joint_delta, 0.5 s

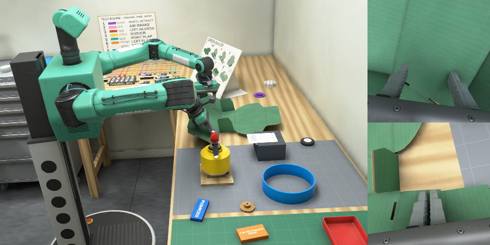R joints 100 21 -117 107 -122 71 -74, 623 -70 35, 53 -10 -84, -17 -99 1, 6. L joints 91 34 -94 92 90 -86 -41, 634 161 74, 1 0 -100, -99 14 -1, 65. Torso joints 608. Base. Camera 346 -1496 809, 9 89 -44, 99 -13 -7

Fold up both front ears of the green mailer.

R529510564406717510342525 B500500500
